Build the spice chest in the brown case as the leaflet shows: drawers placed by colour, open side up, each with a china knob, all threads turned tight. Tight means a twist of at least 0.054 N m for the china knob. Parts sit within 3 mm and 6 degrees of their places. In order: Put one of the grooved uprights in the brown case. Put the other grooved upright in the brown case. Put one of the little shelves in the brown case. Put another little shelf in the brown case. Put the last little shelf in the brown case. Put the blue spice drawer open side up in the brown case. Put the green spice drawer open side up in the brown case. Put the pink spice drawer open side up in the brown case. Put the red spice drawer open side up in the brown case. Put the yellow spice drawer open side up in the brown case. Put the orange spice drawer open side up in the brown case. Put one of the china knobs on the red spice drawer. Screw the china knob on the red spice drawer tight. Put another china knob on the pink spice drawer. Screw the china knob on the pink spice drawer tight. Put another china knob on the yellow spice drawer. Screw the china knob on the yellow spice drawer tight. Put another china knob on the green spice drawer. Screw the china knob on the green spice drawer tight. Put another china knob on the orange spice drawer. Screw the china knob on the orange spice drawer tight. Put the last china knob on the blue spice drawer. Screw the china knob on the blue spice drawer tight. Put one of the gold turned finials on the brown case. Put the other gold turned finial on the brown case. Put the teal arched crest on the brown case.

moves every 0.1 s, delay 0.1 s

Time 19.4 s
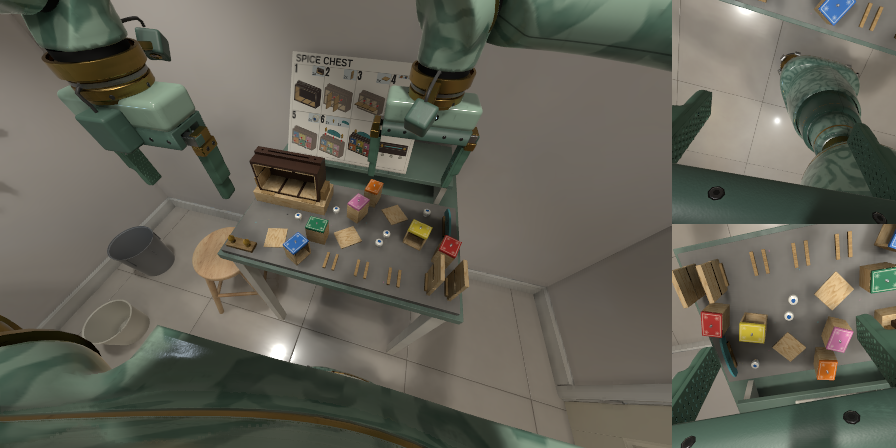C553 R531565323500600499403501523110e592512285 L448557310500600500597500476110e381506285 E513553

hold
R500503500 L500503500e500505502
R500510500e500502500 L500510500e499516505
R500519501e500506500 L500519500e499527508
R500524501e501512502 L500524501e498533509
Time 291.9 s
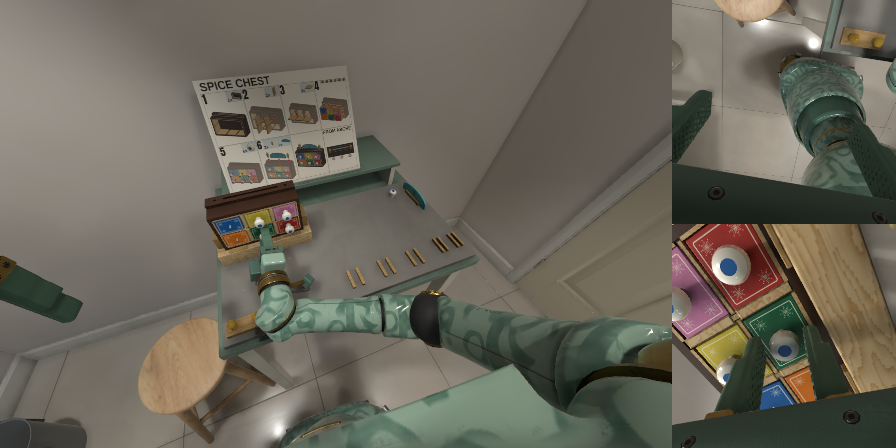C548 R454612342465501594473596489031e545604287 L419558269500600500596500526110e368515219 E484548

R500500500508500479500
R500500500516500458500e499490515
R501499500519500449500
R501499500519500448500
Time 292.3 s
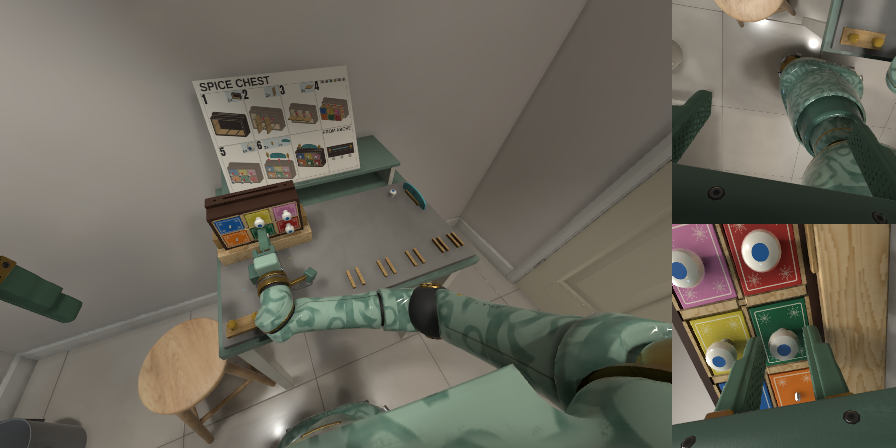C548 R454612342465501594511599504031e545602290 L419558268500600500596500526110e368515219 E484548

R500499500519500449500e497485517
R500499500519500449500
R500500500519500449500
R500500500519500449500e495484515
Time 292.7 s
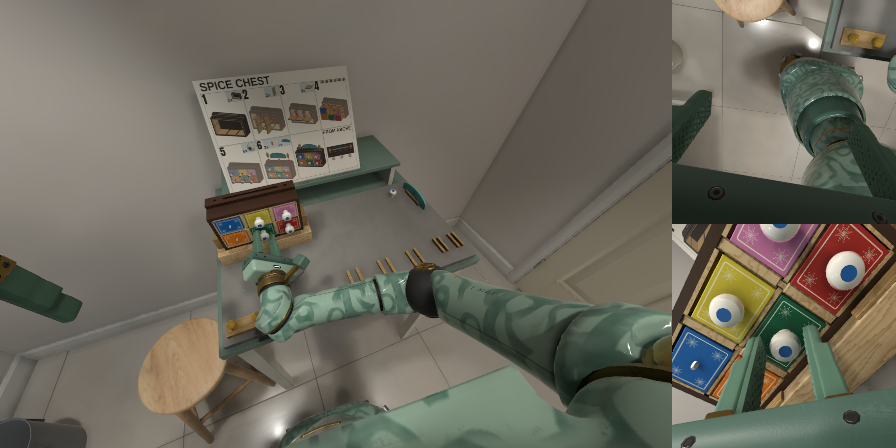C548 R454612342465501594576559528031e544596297 L419558269500600500596500526110e368515219 E484548

R500499500519500449500
R500499500519500449500
R500500499518500449500e492482513
R500499499518500449500
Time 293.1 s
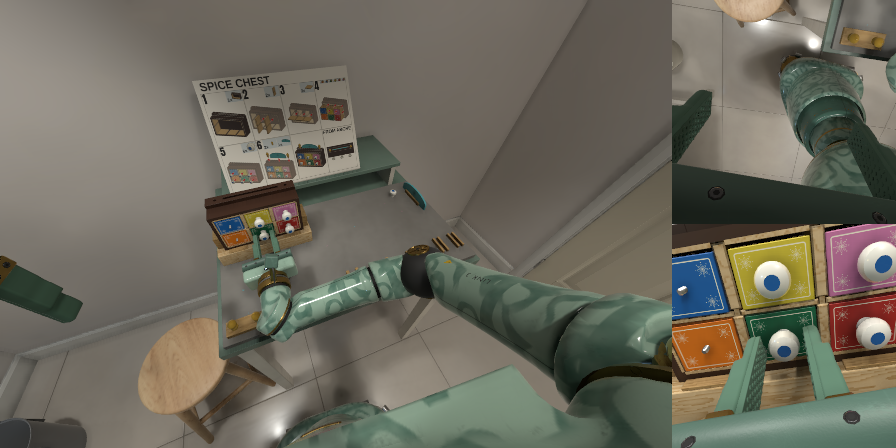C548 R454612342465500594592483534031e541590303 L419558269500600500596500526110e368515219 E484548

R500499500519500449500
R500500500519500449500e489480511
R500500500519500448500
R500499500518500449500
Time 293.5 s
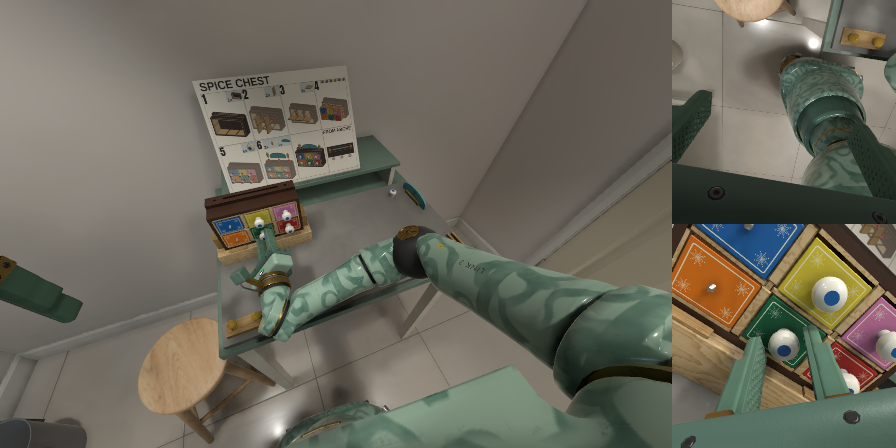C548 R454612342465500594559423522031e537582308 L419558269500600500596500526110e368515219 E484548

R500499500518500450500
R500499499518500450500e485479505
R500500499519500449500
R500500499518500452500
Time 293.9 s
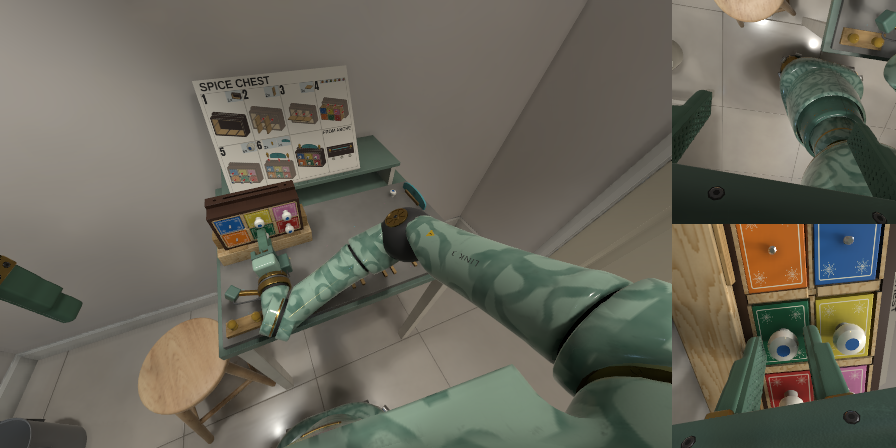C548 R454612342465501594479402493031e531573311 L419558269500600500596500526110e368515219 E484548

R500500500511500470500
R500499500503501489496
hold
R500500499500500501496
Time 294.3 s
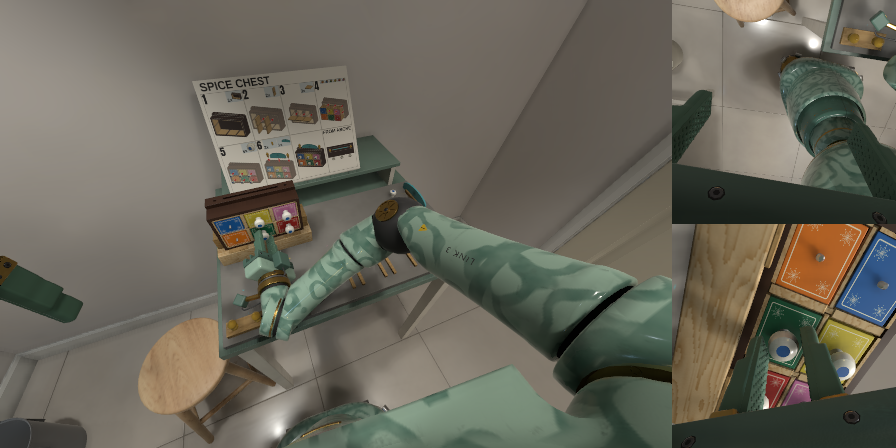C548 R454613342465501594446418481027e527568311 L419558269500600500596500526110e368515219 E484548

hold
R500499500500500500496
hold
R500499500498500504496
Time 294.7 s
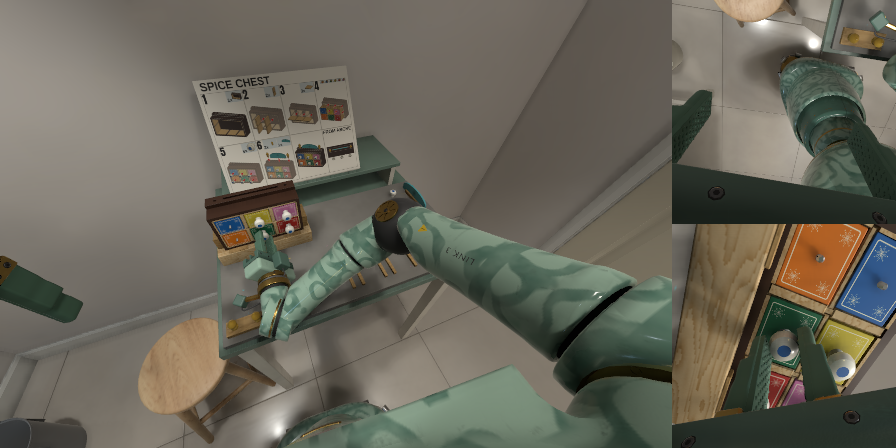C548 R454613342465501594446418480023e527568311 L419558269500600500596500526110e368515219 E484548

R501500500492500522500
R501500500485500542500e512515499
R501500500481500551500
R500499500480500552500
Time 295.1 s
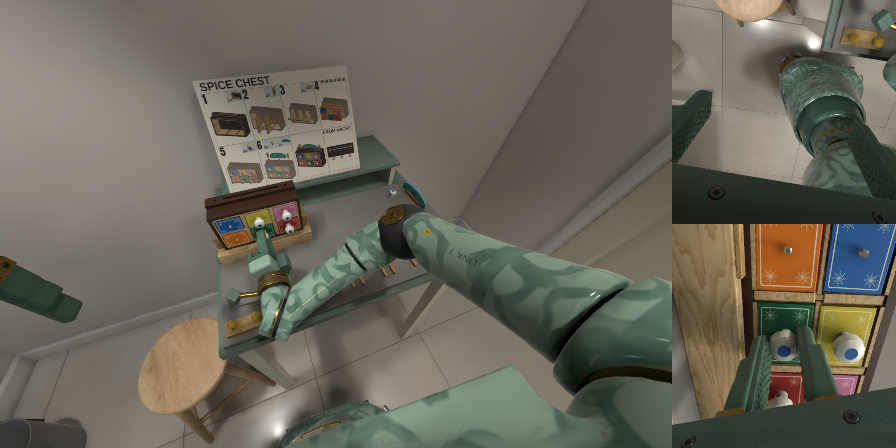C548 R454612342465501594484401495022e530571311 L419558268500600500596500526110e368515219 E484548

R501499500480500553500
R501500500481500553500
R500500500481500553500e511519491
R500500500481500553500
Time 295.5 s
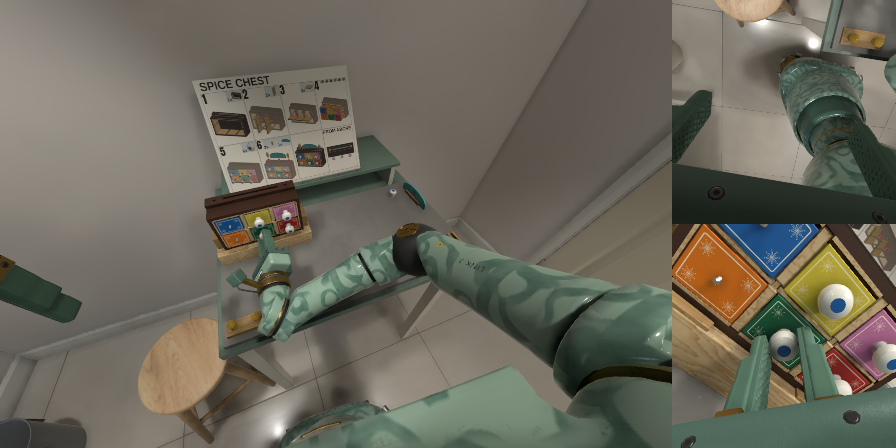C548 R454612342465501594558422523022e536581308 L419558268500600500596500526110e368515219 E484548

R500499500481500552500
R501500500480500553500
R501500500480500552500e508516488
R500500500481501552500
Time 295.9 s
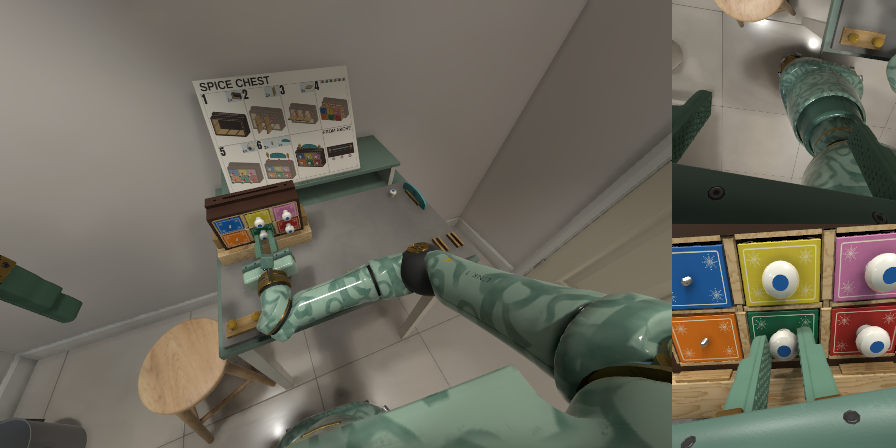C548 R454612342465501594593493535022e541589303 L419558269500600500596500526110e368515219 E484548

R500499500480501553500
R500500500480500554500e506516486
R500500500480500553500
R500500500481501551500
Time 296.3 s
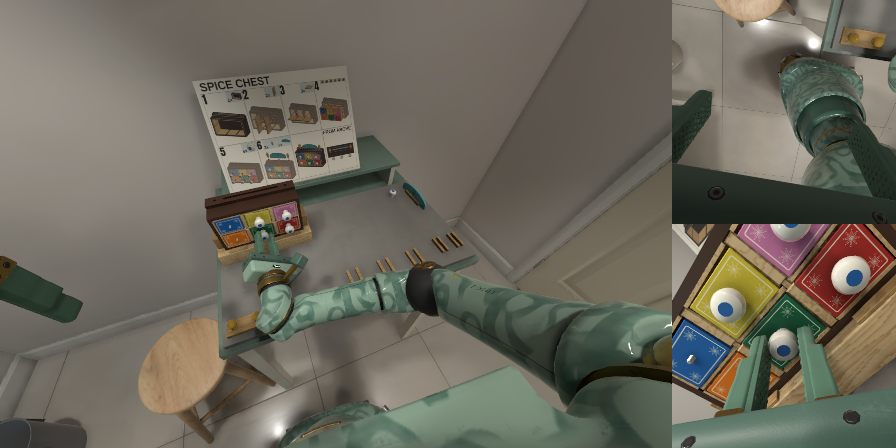C548 R454612342464501593567570525023e544596297 L419558269500600500596500526110e368515219 E484548

R501500500484501544500e502511486
R501500500487500536500
R501500500488500531500
R501500500488500529500
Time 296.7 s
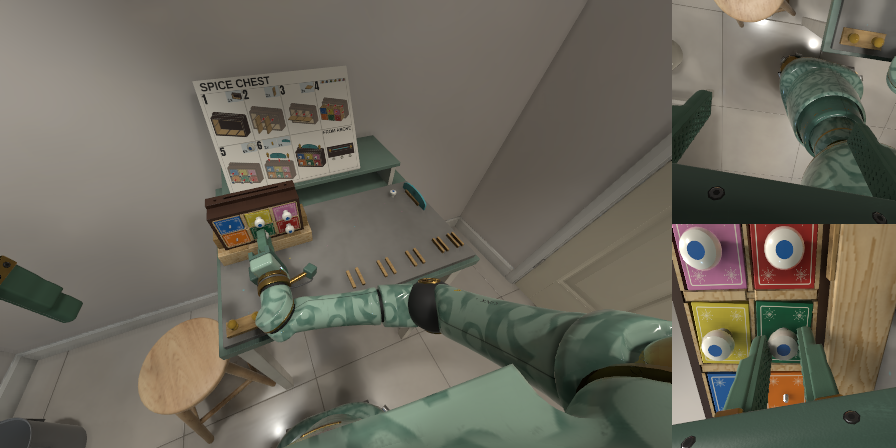C548 R454612342465500593514599505023e545601292 L419558269500600500596500526110e368515219 E484548

R500500500489501529500
R500500500490501527500e499505492
R500500499493500518500
R500501499497500507511
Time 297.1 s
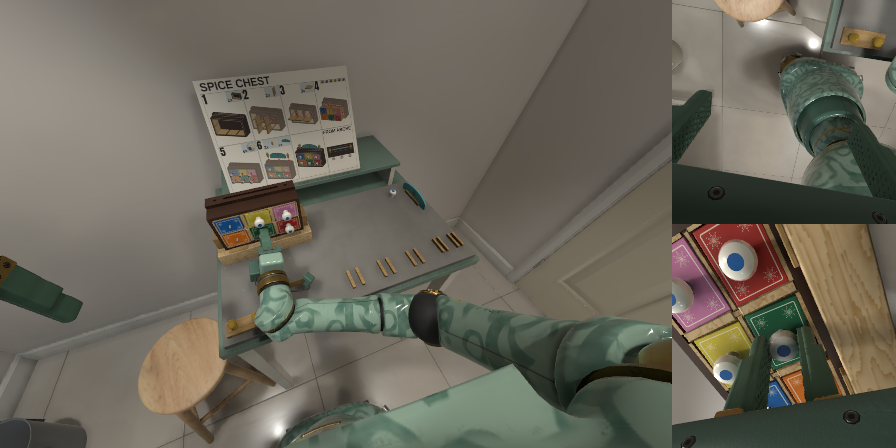C548 R454612342465500594475596490022e545604288 L419558269500600500596500526110e368515219 E484548

hold
R500500500
hold
hold
hold
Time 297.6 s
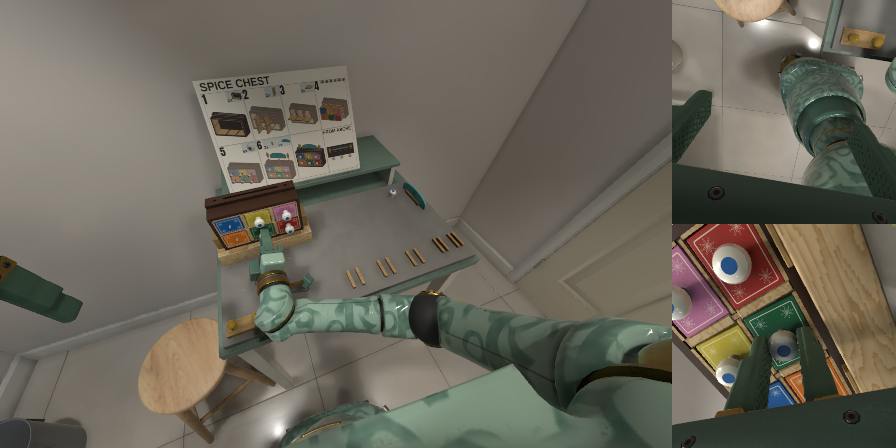C548 R454612342465501594473596489022e545604287 L419558269500600500596500526110e368515219 E484548

hold
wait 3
R504498489
R508495479
R510486479
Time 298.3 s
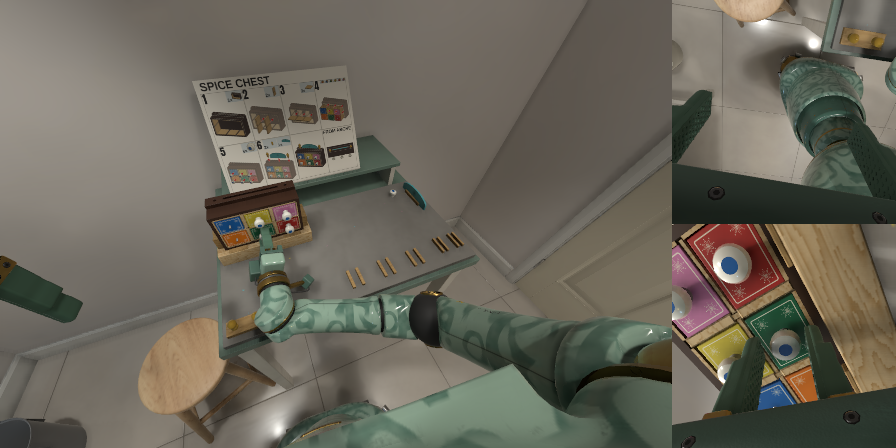C548 R454611341465501594473596489034e546604286 L419558269500600500596500526110e368515219 E484548

R509475486
R507461490e506499504
R505450492e500496507
R502449492
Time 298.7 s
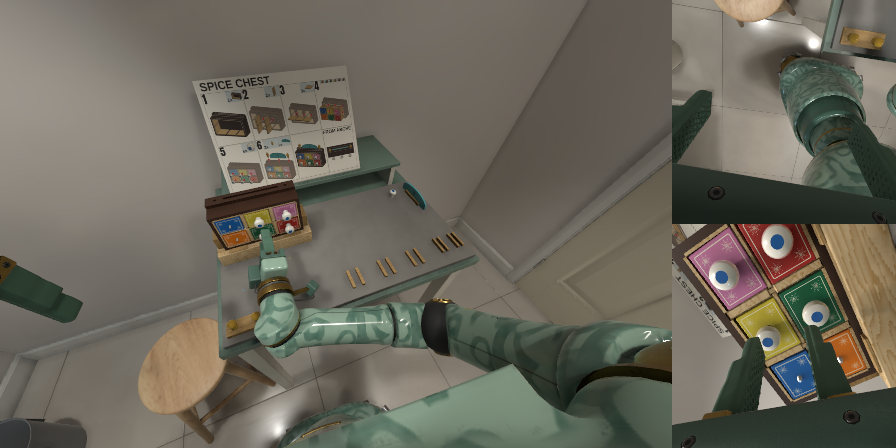C548 R458604334465501594473596489034e549606285 L419558269500600500596500526110e368515219 E484548

R500454493
R499464495
R499473497
R499485498
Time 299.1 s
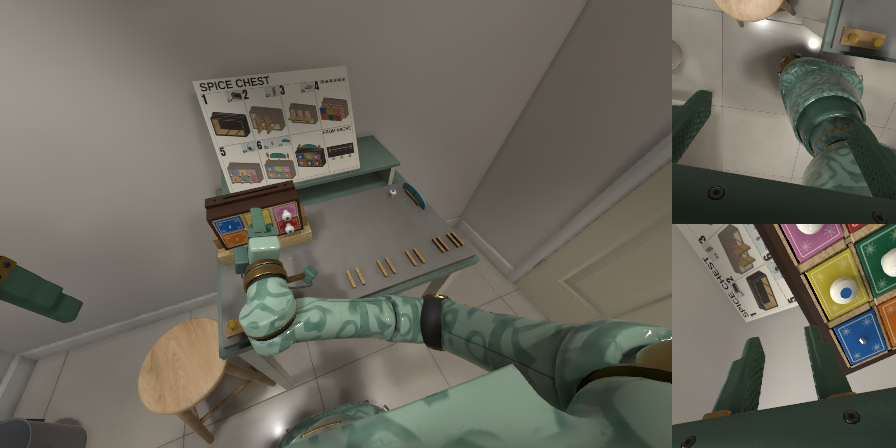C548 R458583331465501594473596489034e546605286 L419558269500600500596500526110e368515219 E484548

R500494499
hold
hold
L500500500
R500506500e501504504 L500505500e498510504
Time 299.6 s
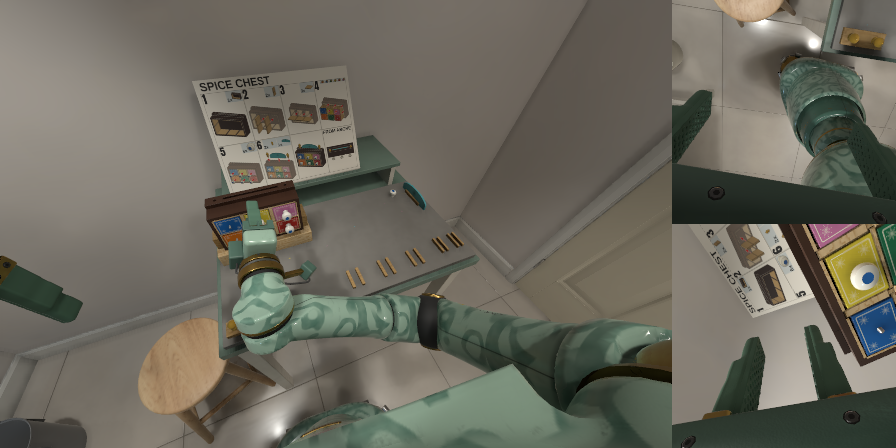C548 R458579330465501594473596489034e544604286 L419558269500600500596500526110e368515219 E484548

R500515501499500500500e500514505 L500514500e496522507
R500522502e499523503 L500521501499500500500e496530508
R500521501e498525502 L500521501e496529507
R500516499e498522502 L501517499500500500500e497522503
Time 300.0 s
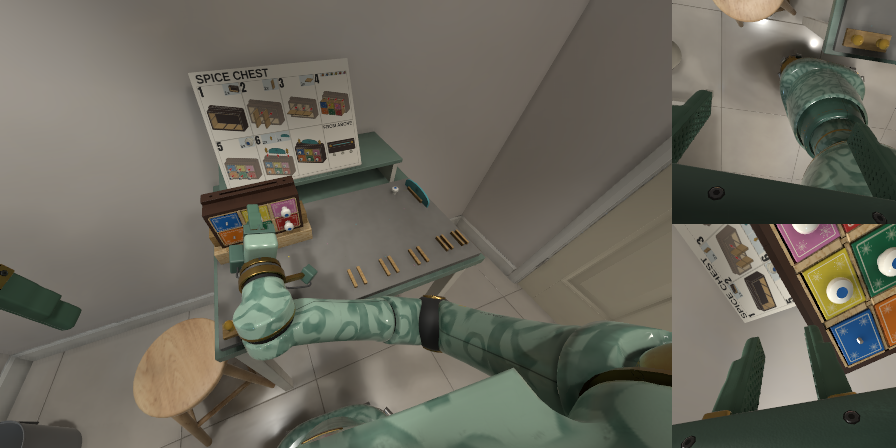C548 R459580328465502594473596488034e545603285 L419559266500600499596500526110e367516219 E484548

R500507498501500500500e499513502 L501508498
R501500498
hold
hold
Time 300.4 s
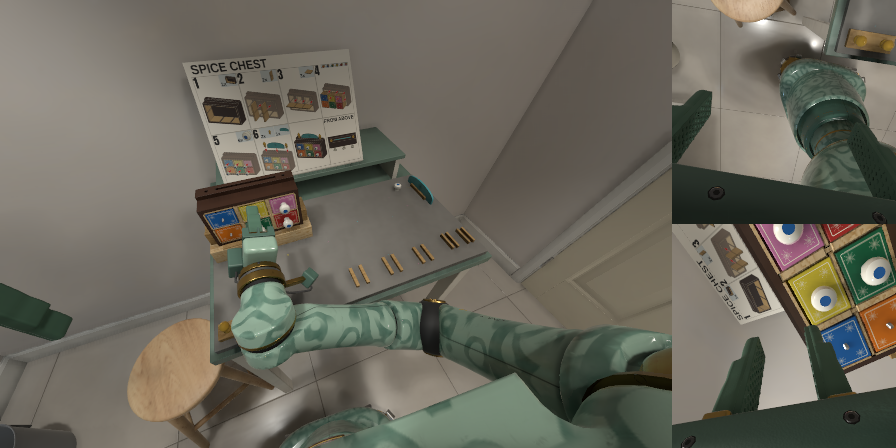C548 R459578326465501594473596489034e545605284 L420558264500600499596500526110e367518218 E484548

hold
hold
B500498505
B501493518
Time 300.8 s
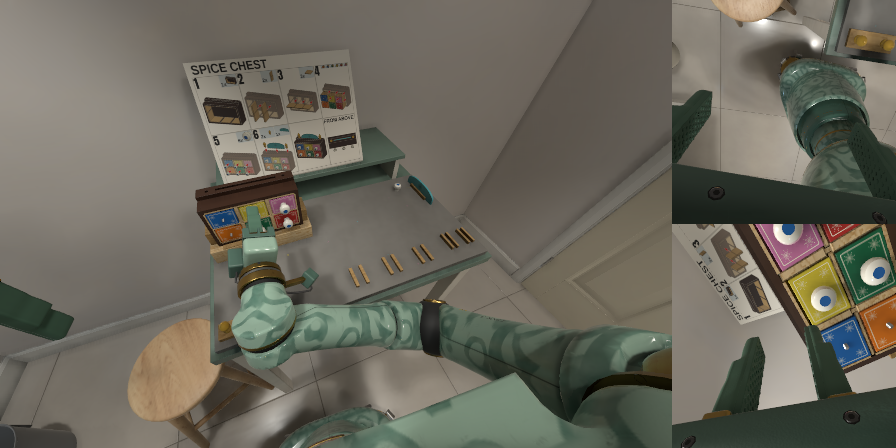C548 R459578326465501594473596489034e545605284 L420558264500600499596500526110e367518218 E484548

B502487534
B503481548
B504476559
B505473568
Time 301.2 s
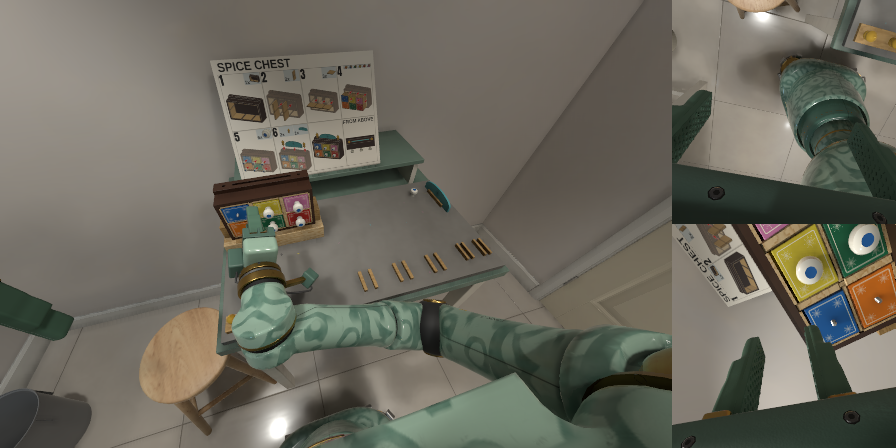C548 R459578326465501594473596489034e545605284 L420558264500600499596500526110e367518218 E484548

B505472571
B505473570
B504475564
B504478556
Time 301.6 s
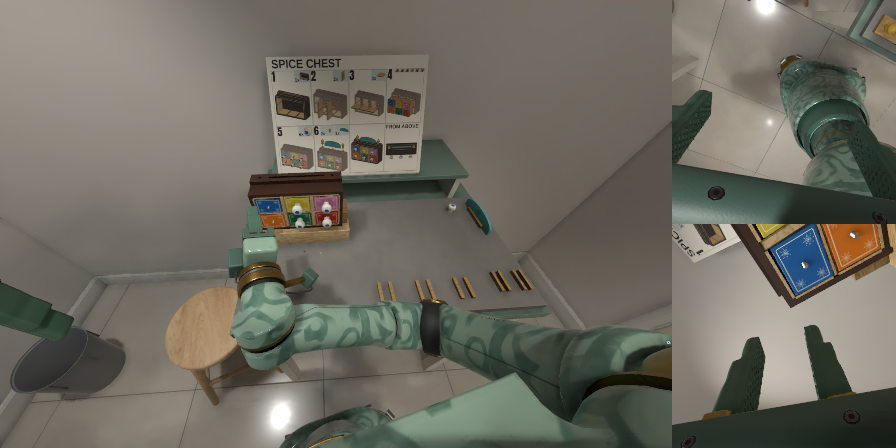C548 R459578326465501594473596489034e545605282 L420558264500600499596500526110e366518221 E484548

B503483543
B501489527
hold
hold
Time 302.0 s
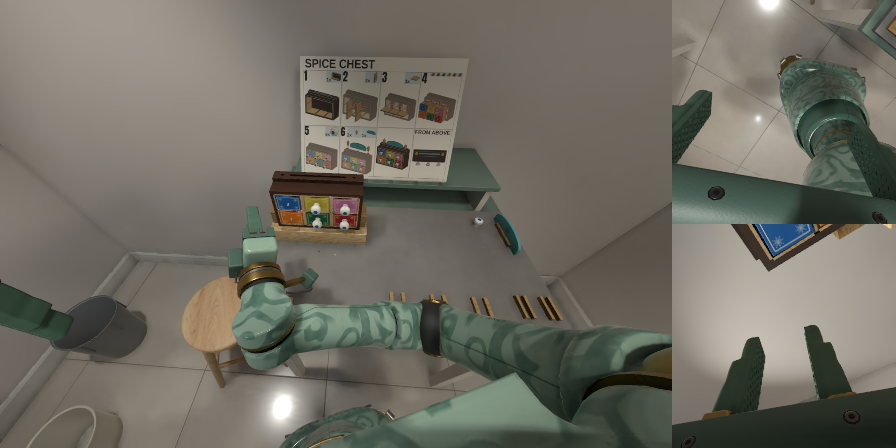C548 R459578326465501594473596489034e545605284 L420558264500600499596500526110e367518218 E484548

hold
hold
hold
hold
hold
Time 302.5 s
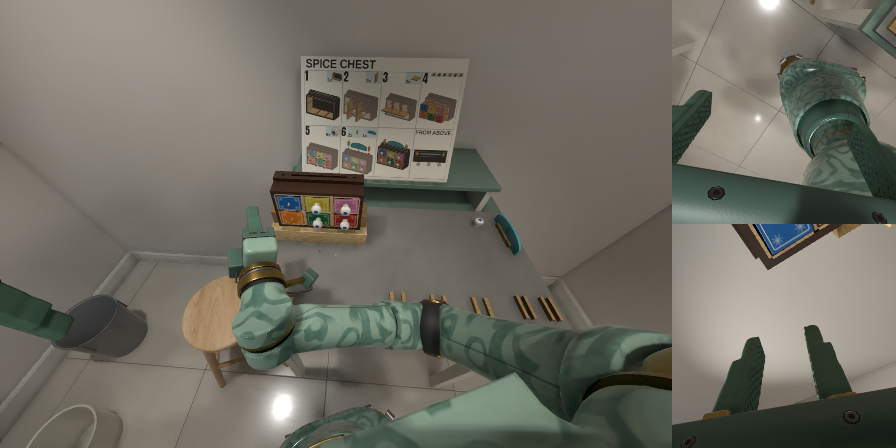C548 R459578326465501594473596489034e545605284 L420558264500600499596500526110e367518218 E484548

E497500
E479501
E451501
E427501
E420501
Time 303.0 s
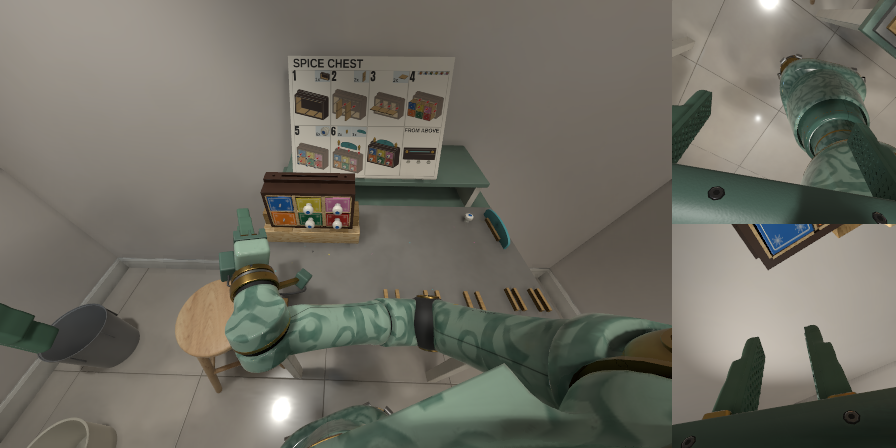C548 R453578323459501591474596487034e541605287 L418558259500600499594500533110e369518208 E480548

E437501
hold
hold
hold
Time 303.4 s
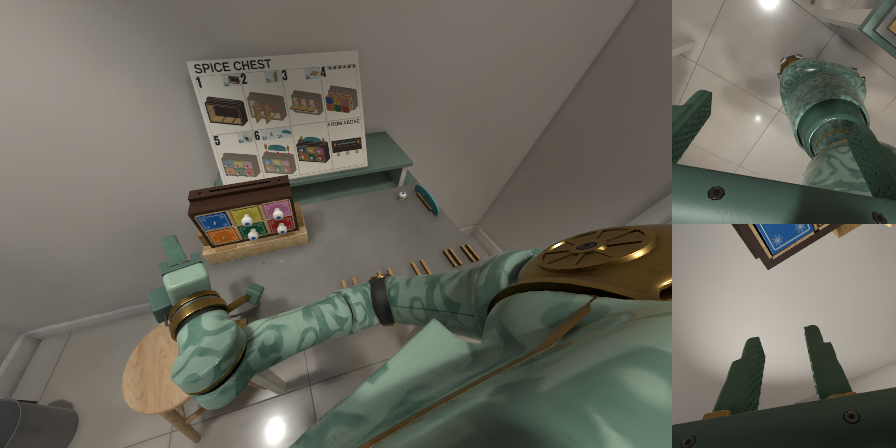C548 R429578306435501576478596480034e524605296 L413558234500600499581500559110e380518172 E464548

hold
hold
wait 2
Re497494510
Re491483525
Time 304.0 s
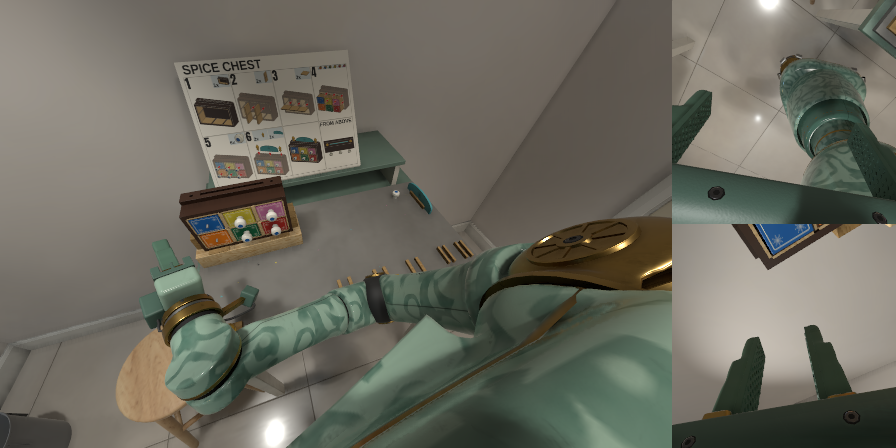C548 R427578305433501574479596480034e523605297 L413558233500600499580500560110e382518170 E463549

R500499500e487475533
Re485471532
R500498500e485469529
Re484468526
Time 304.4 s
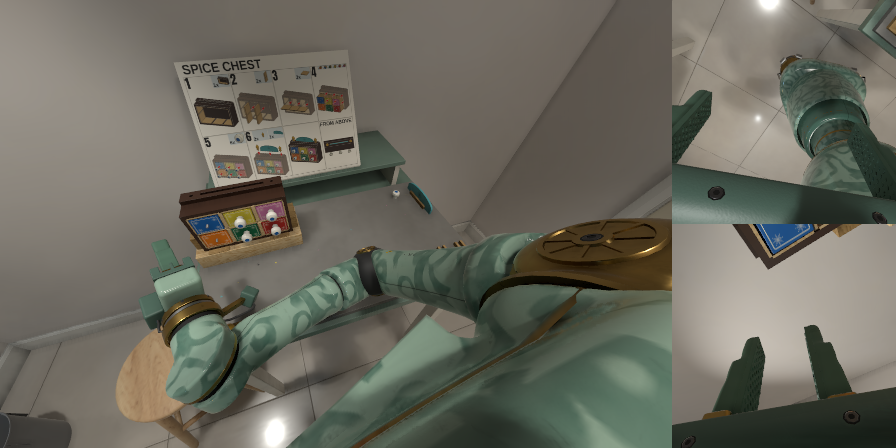C548 R427578304433501574479596480034e518596308 L413558233500600499580500560110e382518170 E463549

Re484467523
R501498502499500500504e485468519
R508492510492501501500e499478518
R517487521484501502500e516491517
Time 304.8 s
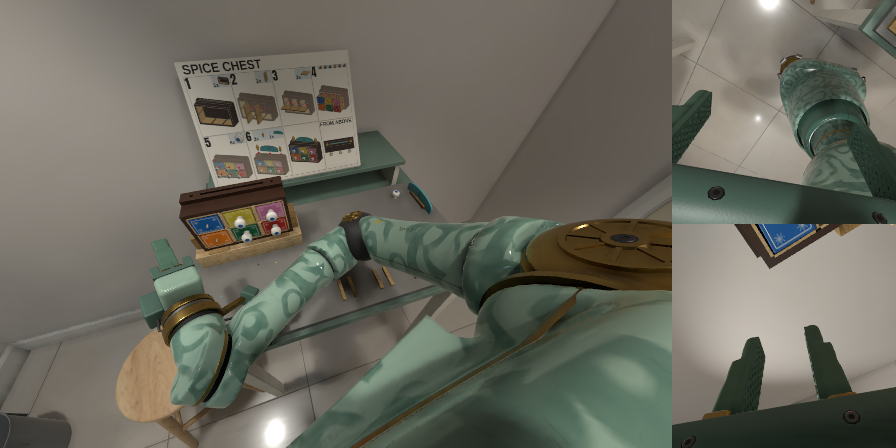C548 R428578305433501574479596480038e512582319 L413558233500600499580500560110e382518170 E463549

R528484534478502502500e532499520
R537484544473503502500e543500522
R543487548471505501500e547500520
R546491548471507501500e549499516
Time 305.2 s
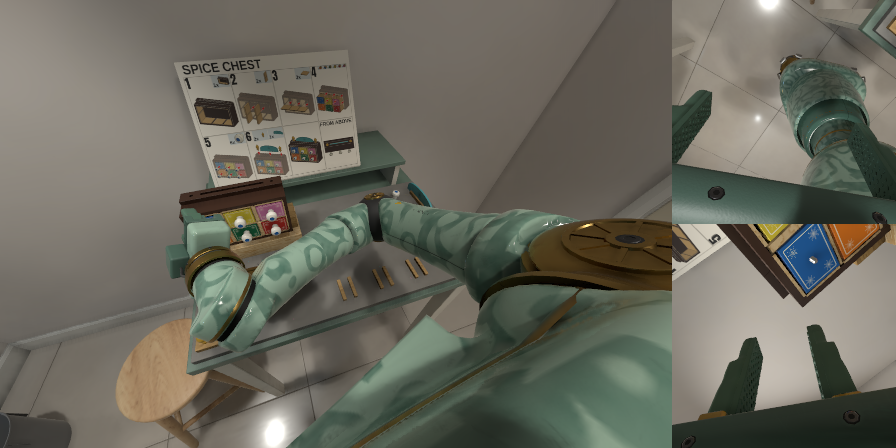C548 R436573315434518573476587457038e524579327 L413558233500600499580500560110e382518170 E463549

R549496547471509500500e550496514
R552501546471510500500e551492512
R554505544472512499500e553487511
R555507541472513498500
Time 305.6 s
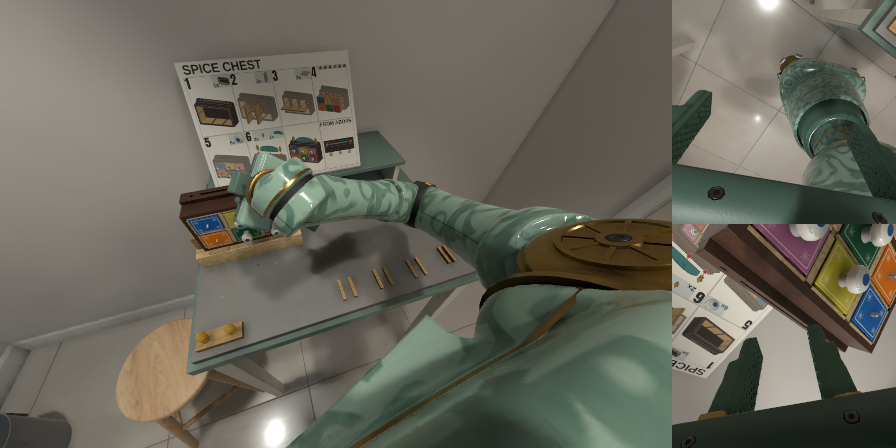C548 R459570338442551564468557425038e546577334 L413558233500600499580500560110e382518170 E463548

R557510540472515497500
R558513538473516496500
R559516537475517495500
R559518535476517494500
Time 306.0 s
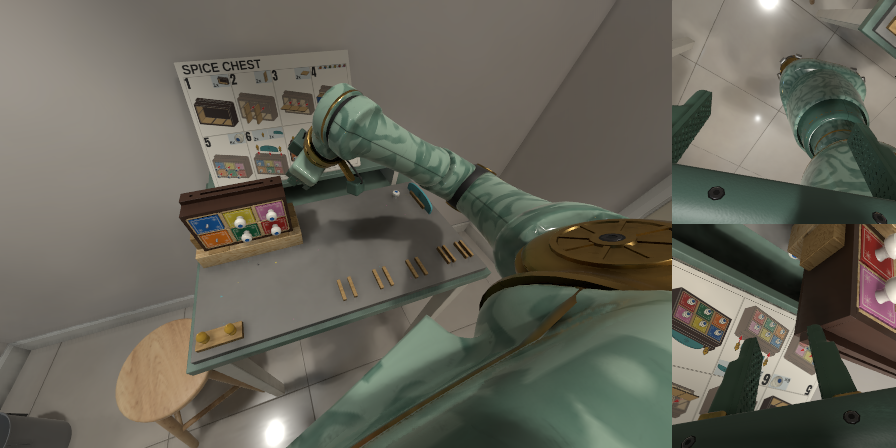C548 R482574354456576548453527416038e569569336 L413558233500600499580500560110e381518170 E463549

R559520533477518493500e535482492
R559521531479518492500e527485492
R559524530481518491500e523486493
R559525528482517491500e518488494
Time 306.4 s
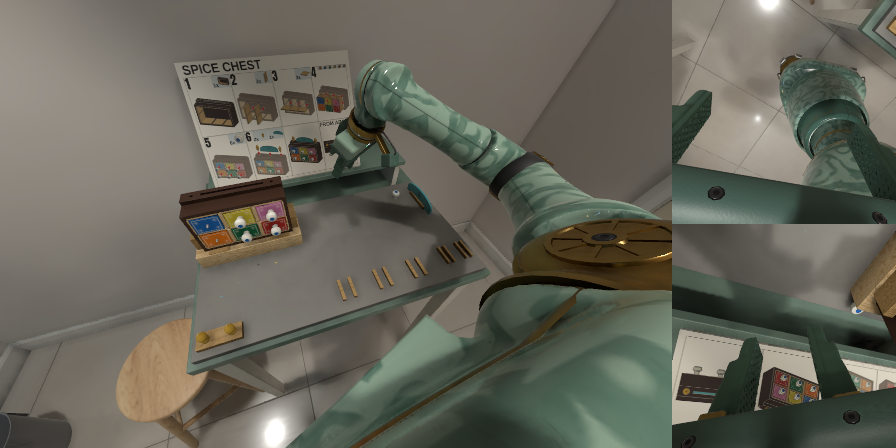C548 R507583369474592528434504425038e585561332 L413558233500600499580500560110e381518170 E463549

R559527527484517491500e513492495
R557528525486516490500e507496497
R553529522488514490500
R545528518491512492500
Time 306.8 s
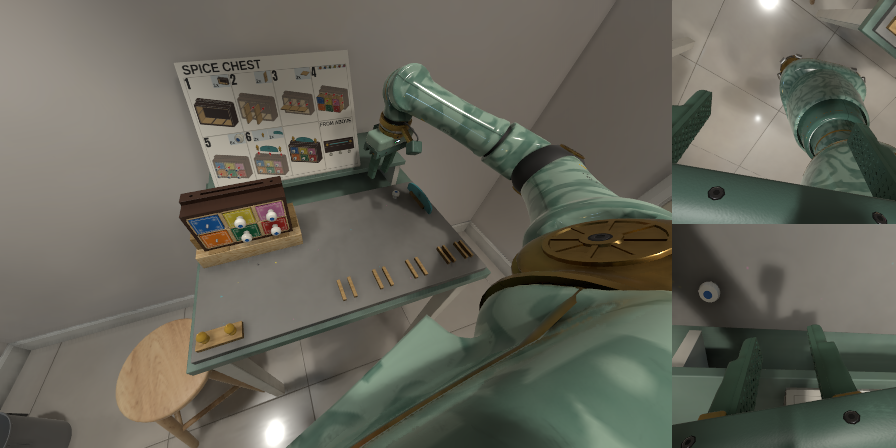C548 R532594380491599509417498444038e591557330 L413558233500600499580500560110e381518170 E463549

R534525513495508494500
R523520509
R511512505
hold
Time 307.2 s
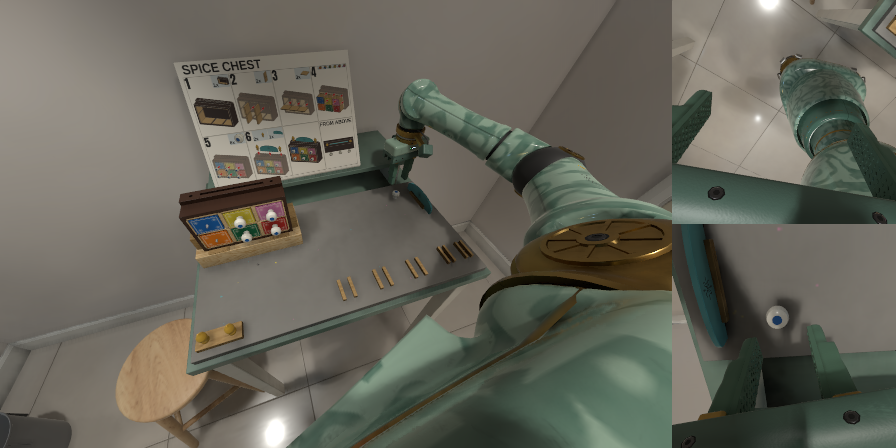C548 R547605387500600500411499454038e591558329 L413558233500600499580500560110e381518170 E463549

R500500500
hold
R500501499
R500513499
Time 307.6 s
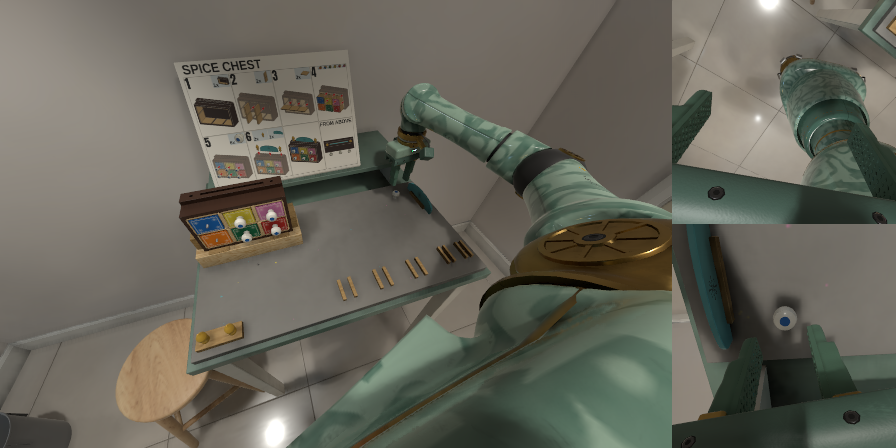C548 R548606387500600500411500454038e592558329 L413558233500600499580500560110e382518170 E463549

R499526499
R499530499
R500525499
R501515499
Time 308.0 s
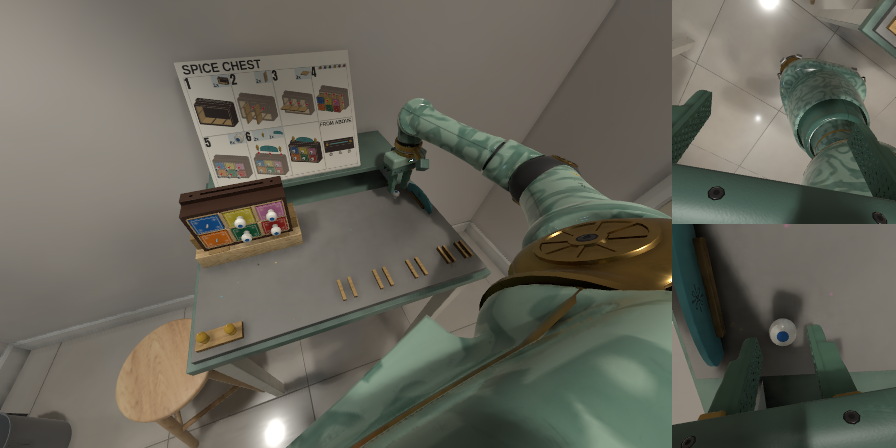C548 R548613387500600500411500454038e591562328 L413558233500600499580500560110e381518170 E463549

hold
R500500500
hold
R500500500500500500462
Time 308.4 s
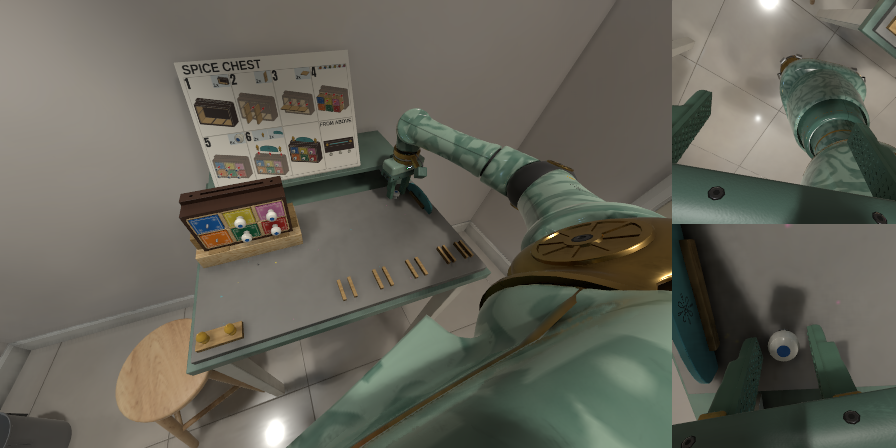C548 R548619387500600500411500454038e591563328 L413558233500600499580500560110e381518170 E463549

hold
hold
hold
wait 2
R499490498500498500500
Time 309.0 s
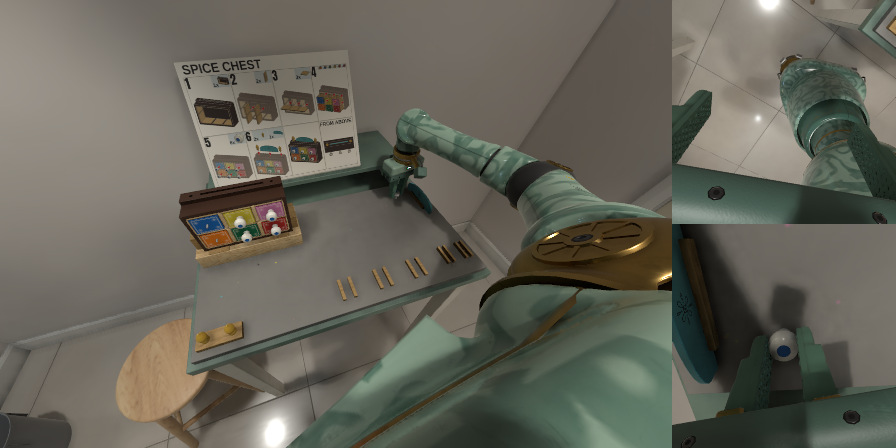C548 R548619387500600500411500454021e591563328 L413558233500600499580500560110e381518170 E463549

R496481495500495500500
R491481488500486500500
R486486482500476500500
R482490477499469500500
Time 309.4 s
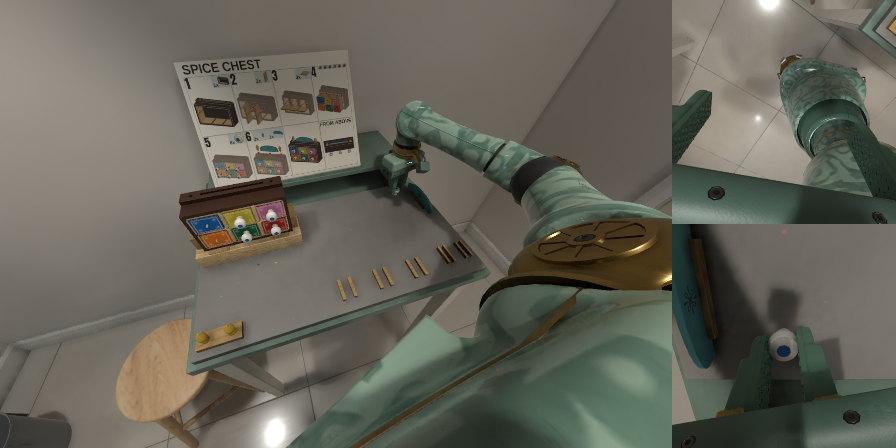C548 R546613384500600501416500446021e592561328 L413558233500600499580500560110e381518170 E463549

R479492474499466500500e501503498
R477494472499465500500
R477495473500464500500
R477495475500465500500
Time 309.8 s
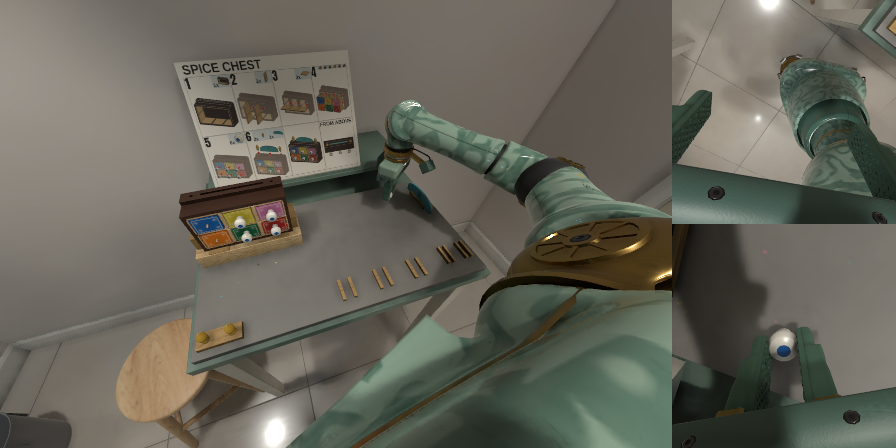C548 R537610374500600501451500413021e593561327 L413558233500600499580500560110e381518170 E463549

R477496475499465499500
R477497476500465499500
R476497477502465500500
R476498478505465501500e491514500
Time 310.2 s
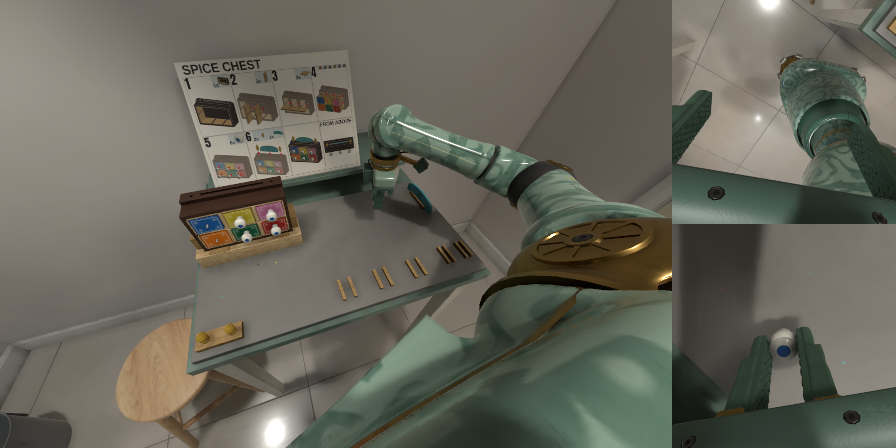C548 R528608363501600501501501400021e590564328 L413558233500600499580500560110e381518170 E463549

R477498480507465501500e491516498
R478498482508466500500e490515498
R477498482509467499500
R477499482510467498500
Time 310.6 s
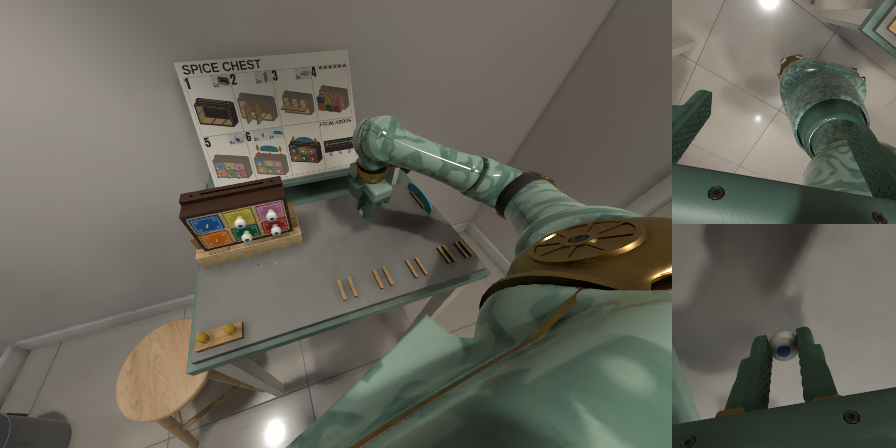C548 R518607355497599510551510415021e586570328 L413558233500600499580500560110e381518170 E463549

R477498483511467497500
R478498484512468496500
R477498484512468495500e482518498
R477498484513468494500e479519497
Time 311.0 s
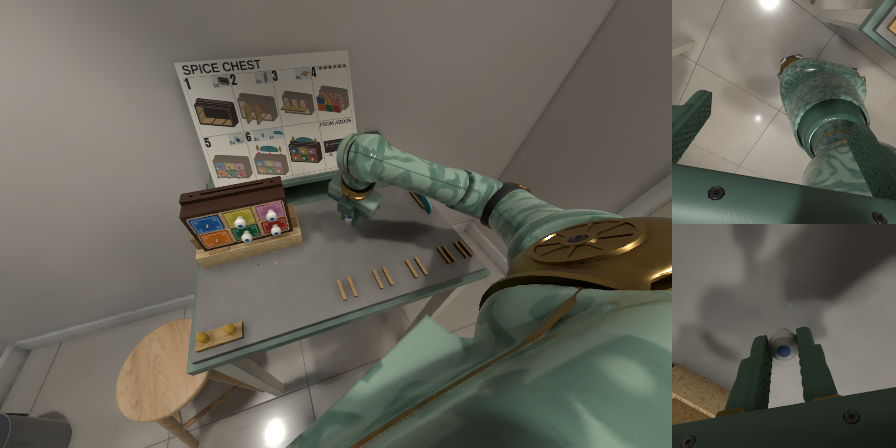C548 R508607348493597524585518451021e581575328 L413558233500600499580500560110e381518170 E463549

R477498485514468493500e479518497
R476498485515469492500e478514499
R476498485515470491500e479506503
R476498486515471489500e478504504
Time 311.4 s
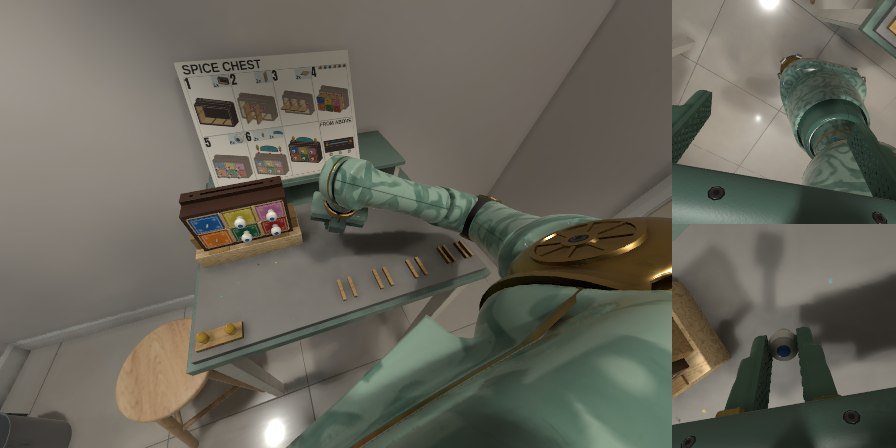C548 R498606341488591539599513499021e571582327 L413558233500600499580500560110e381518170 E463549

R477498487516471488500e476506502
R476498486517472487500e475501504
R476498486517473486500e474500504
R476498487517474485500
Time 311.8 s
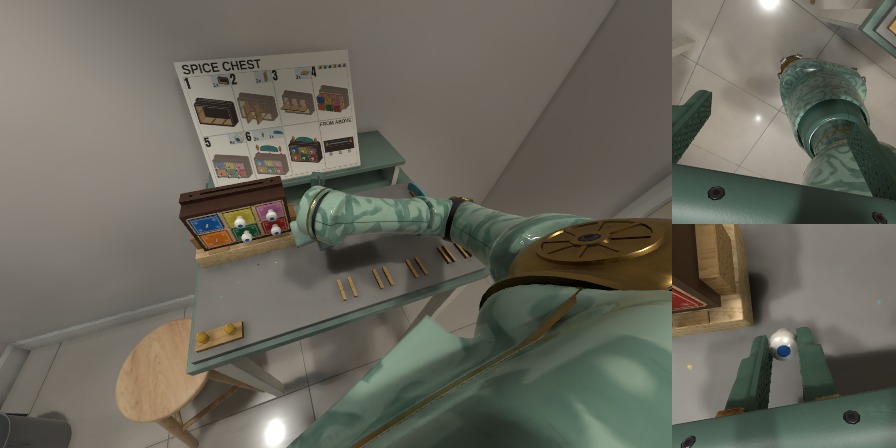C548 R488606336484583554591491541021e561584329 L413558233500600499580500560110e382518170 E463549

R475498487518474484500
R474497488519475483500
R475497488519477482500
R475497488519479481500
